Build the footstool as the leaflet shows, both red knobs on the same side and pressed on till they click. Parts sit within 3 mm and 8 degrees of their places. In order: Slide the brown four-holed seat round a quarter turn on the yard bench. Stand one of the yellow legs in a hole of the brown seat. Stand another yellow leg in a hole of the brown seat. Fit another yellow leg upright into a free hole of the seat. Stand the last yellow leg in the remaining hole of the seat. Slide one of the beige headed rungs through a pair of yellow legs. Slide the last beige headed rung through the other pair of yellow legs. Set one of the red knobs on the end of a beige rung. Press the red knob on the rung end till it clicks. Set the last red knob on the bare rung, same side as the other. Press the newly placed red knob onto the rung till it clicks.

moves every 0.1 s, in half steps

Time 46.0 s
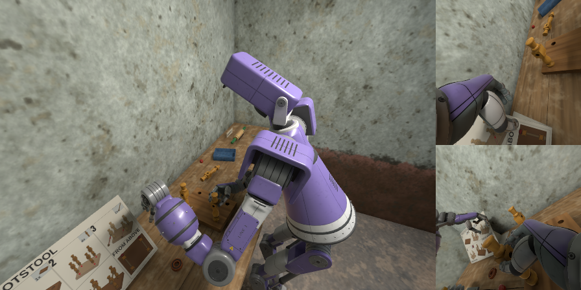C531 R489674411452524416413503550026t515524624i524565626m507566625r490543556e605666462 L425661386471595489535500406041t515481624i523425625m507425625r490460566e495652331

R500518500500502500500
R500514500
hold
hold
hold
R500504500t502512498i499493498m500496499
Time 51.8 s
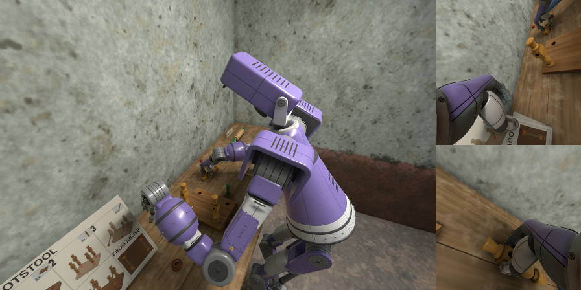C531 R474703501505600507421500561027t515523624i524564626m506566625r490540563e565652499 L425661386471595489535500406041t515481624i523425625m507425625r490460566e495652331

R500486500r500500497
R500470500t503523494r500500497
R500454500r500500497
R498438496496500502500
R498430492491500504500r500501498e499482521
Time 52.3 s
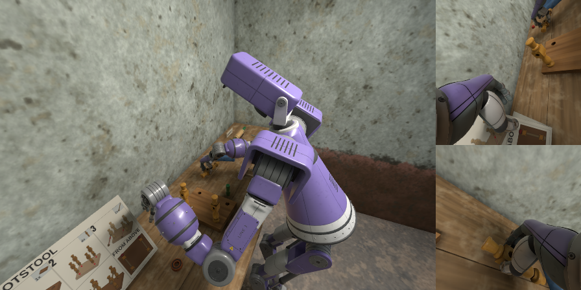C531 R474694500505600506421500562027t514523624i524564626m506566625r490540559e565650501 L425661386471595489535500406041t515481624i523425625m507425625r490460566e495652331

R497434481479498512500e511484521
R496446470470496520500
R496458460460496527500r500501499
R493466454453496530500
R494472452448496535500
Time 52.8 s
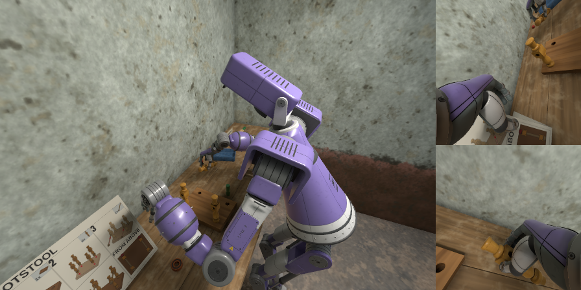C531 R472681491486596477419503559027t514523624i524564626m506566625r490542557e572649504 L425661386471595489535500406041t515481624i523425625m507425625r490460566e495652331

R494474452448496535500t504523494r500501499
R493478450449496532500
R490478449449496532500
R490478449448496535500
R493478450450496534500
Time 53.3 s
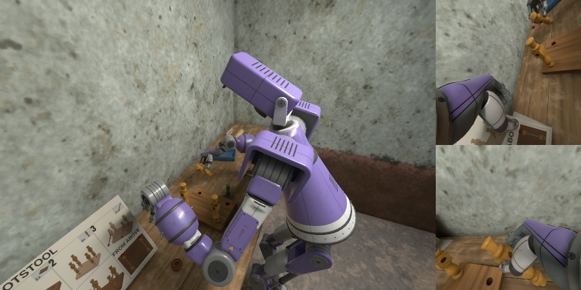C531 R469673476462567437416503554027t515523624i524564626m506565625r490543556e582653499 L424661386471595489535500406041t515481624i523425625m507425625r490460566e495652331

R492482453452496533500e521510485
R491482455454496529500e512508487
R493484459460496527500
R492486462465496524500
R492494466468498521500
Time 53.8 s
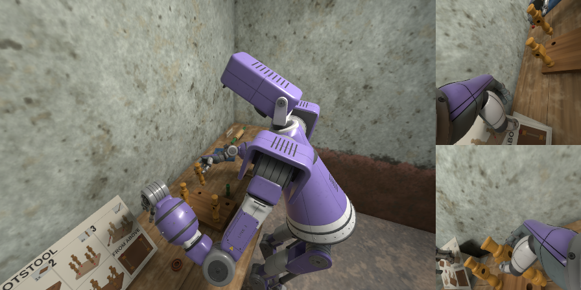C531 R467667464452527416413501550027t515523624i524564626m506565625r490543556e585656495 L425661386471595489535500406041t515481624i523425625m507425625r490460566e495652331

R493500472472498516500
R496508479479498512500
R498514487488500508500
R499516494494500505500
R500514496
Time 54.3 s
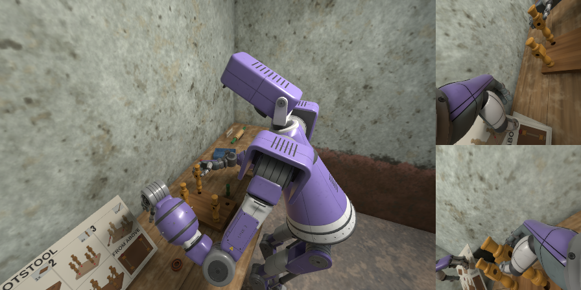C531 R465669459451509413413500549027t515523624i524564626m506565625r490543556e584663483 L425661386471595489535500406041t515481624i523425625m507425625r490460566e495652331

hold
R500502500
hold
hold
R498500501499500498500
R498502501498500496500
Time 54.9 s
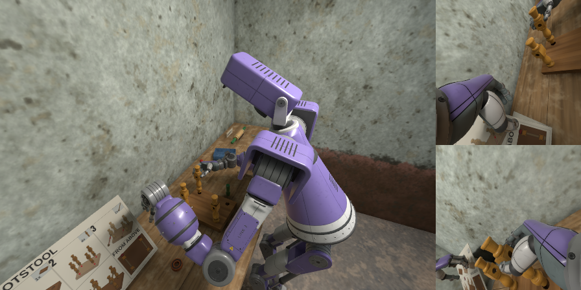C531 R465670459451508413413500549027t515523624i524564626m506565625r490543556e584664483 L425661386471595489535500406041t515481624i523425625m507425625r490460566e495652331

R498508501498500496500
R497512499497500499500
R497514499497500499500
R500516500
R501520502
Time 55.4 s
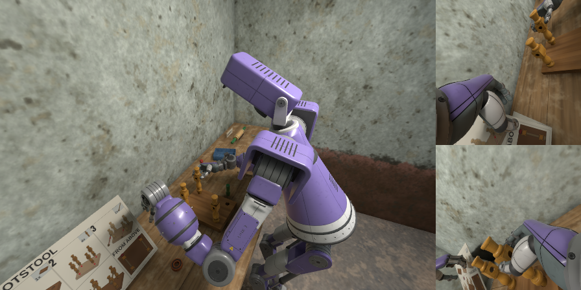C531 R465673459451508413413503549027t515523624i524564626m506565625r490543556e583665481 L424661386471595489535500406041t515481624i523425625m507425625r490460566e495652331

R500522500
R499520498
R500514500
R500508500
hold
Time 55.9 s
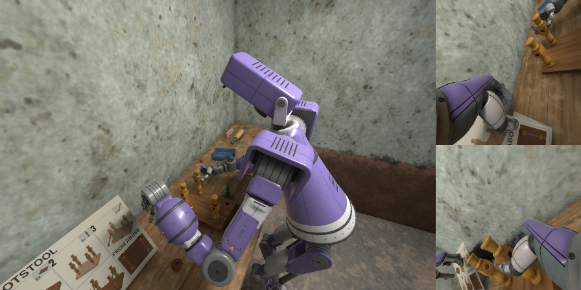C531 R465677459451507413413503549027t516523624i524564626m506565625r490543556e582666478 L425661386471595489535500406041t515481624i523425625m507425625r490460566e495652331

hold
Rt501518496i499490497m499493497
R500504500t500506499i500497499m500497499
Rt500499500i500501500m500501500
Rt500499500i499501500
Rt500499500i499502500m500502500
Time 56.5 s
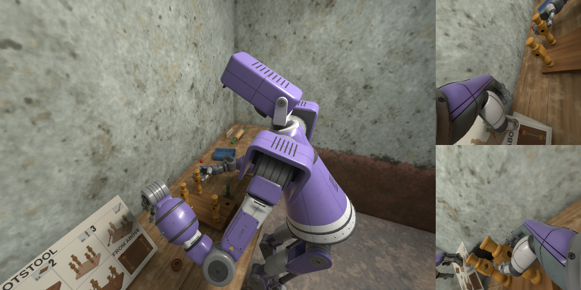C531 R465677459451508413413503549031t516521625i524566626m506567625r490543556e582666478 L425661386471595489535500406041t515481624i523425625m507425625r490460566e495652331

Rt500498500i500502500m500502500
R502500504t500495500i500507500m500506500r500499502
R504500509t499491499i500513499m500511500r500499505
R511498521t499494499r500499505
R518496531502500499500t499498500i500506500m500506500r500499506
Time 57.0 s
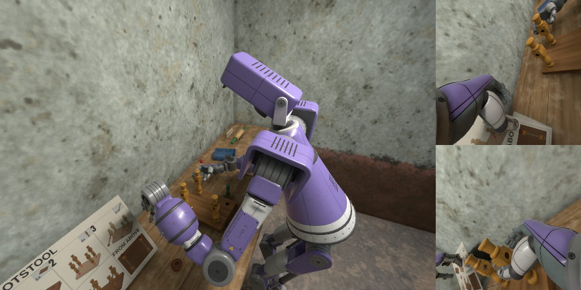C531 R466677462451508413413503549050t515513624i524579625m506578625r490542561e583666478 L424661386471595489535500406041t515481624i523425625m507425625r490460566e495652331

R524488544508498498500r500499505
R527480554515494495500i500501500m500502500r500499504
R527470558527492491500e522450585
R523462555538490488500e520430602
R522458558549490482500e516414608
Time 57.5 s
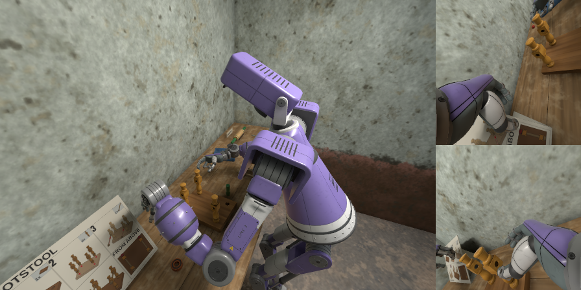C531 R473671476458531415410499544052t515514624i524580625m506580625r490540566e589656495 L425661386471595489535500406041t515481624i523425625m507425625r490460566e495652331

R521460561555492479500
R520462566558496478500
R518466572559502480500
R518470576558508482500
R517474579559512484500
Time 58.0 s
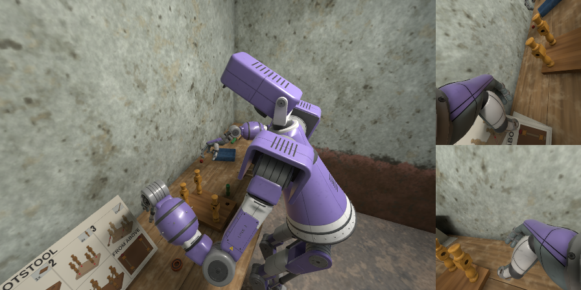C531 R479664495468576444410494543052t515514624i524581625m506580625r490540566e591634515 L425661386471595489535500406041t515481624i523425625m507425625r490460566e495652331

R516474581559516488500
R514474582558520491500
R515476580554522496500
R513478576552522501500
R513480572549522505500
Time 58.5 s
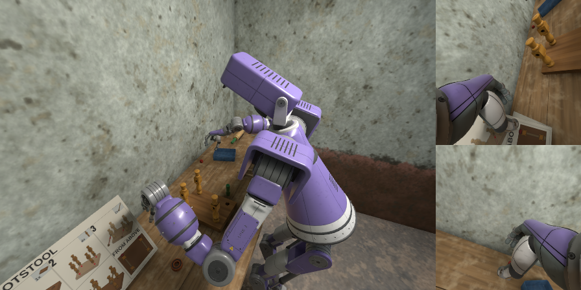C531 R483659518466594493418474552052t515514624i524581625m506580625r490540566e594628518 L425661386471595489535500406041t515481624i523425625m507425625r490460566e495652331

R512480565548522507500
R511480557543520510500
R509484545534518510500
R507488532524512508500
R504494521516508505500
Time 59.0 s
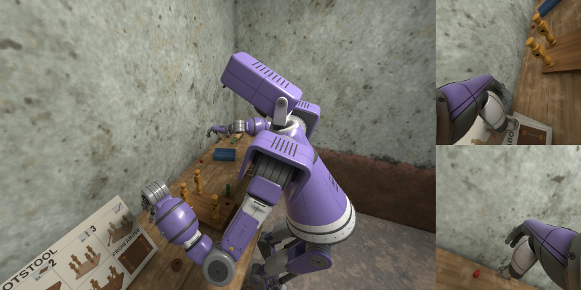C531 R485654531460588527429452552052t515514624i524581625m506580625r490540566e596631516 L425661386471595489535500406041t515481624i523425625m507425625r490460566e495652331

R501496511
hold
hold
hold
B497499500
B487496500
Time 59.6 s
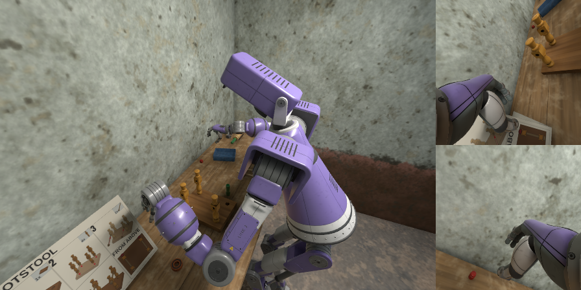C531 R485654532460587529430451552052t515514624i524581625m506580625r490540566e597631515 L425661386471595489535500406041t515481624i523425625m507425625r490460566e495652331

B474492500
B462487501
B451484501
B444482501
B441481500
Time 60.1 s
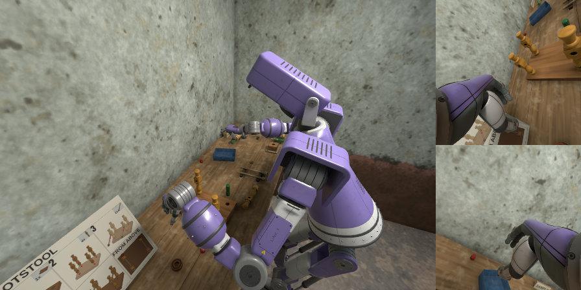C531 R509654528460587529430451552052t515514624i524581625m506580625r490540566e618631512 L449661381471595489535500406041t515481624i523425625m507425625r490460566e517652328

B440480500
B444481500
B451483501
B460487501
B474491501
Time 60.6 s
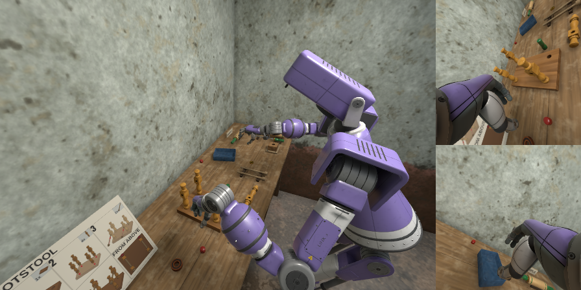C531 R537653524460587529430450551052t515514624i524581625m506580625r490540566e647631508 L477660377471595489536500407041t515481624i523425625m507425625r490460566e546652324

B487496500
hold
hold
hold
hold
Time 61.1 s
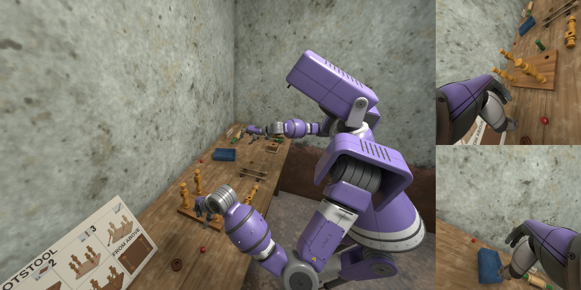C531 R538654524460587529430451551052t515514624i524581625m506580625r490540566e650631507 L478661377471595489536500407041t515481624i523425625m507425625r490460566e549652323

hold
hold
hold
R499510489501500497500
R497520477502500495500
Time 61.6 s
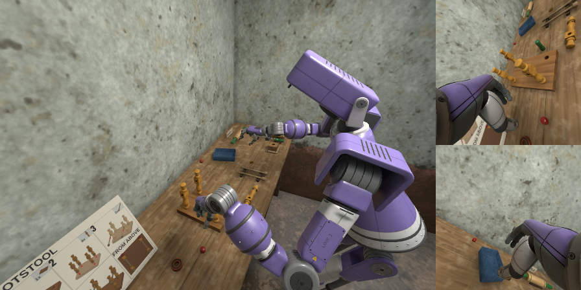C531 R538655522461587529429451551052t515514624i524581625m506580625r490540566e650632507 L479661377471595489536500407041t515481624i523425625m507425625r490460566e549652323

R496538455502500490500
R492554435502500486500
R490566416502500481500
R489574401502500477500
R487572393504500476500e442562450
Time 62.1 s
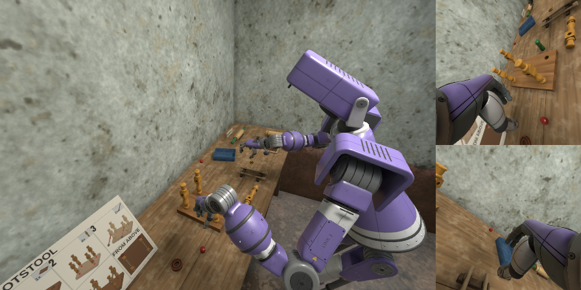C531 R537671502475592531422462551052t515514624i524581625m506580625r490540566e641645499 L479661377471595489536500407041t515481624i523425625m507425625r490460566e549652323

R488570390504500476500e437560444
R489562392504500476500e437554440
R490558389503500474500e433550433
R487548388503500474500e429542428
R486544386502500472500e426538423
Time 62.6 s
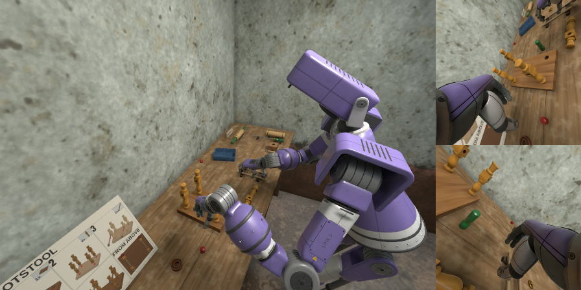C531 R534686473496594534416479550052t515514624i524581625m506580625r490540566e624659482 L478661377471595489536500407041t515481624i523425625m507425625r490460566e549652323

R486534382502500472500e424530417
R487530375504500471500e422522409
R487520384503500474500e428512413
R490514398502500477500
R491508424501500484500
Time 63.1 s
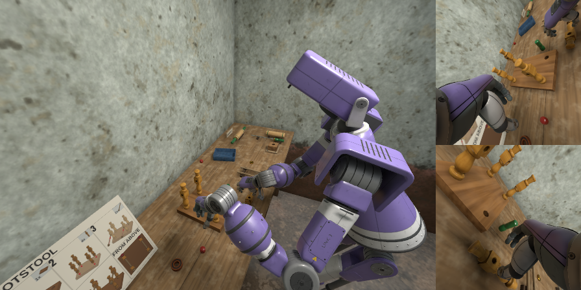C531 R532692444518591536413498550052t515514624i524581625m506580625r490540566e605664460 L478661377471595489536500407041t515481624i523425625m507425625r490460566e549652323

R495504453502500490500
R497502479
R500500496499498498500
R500500500
hold
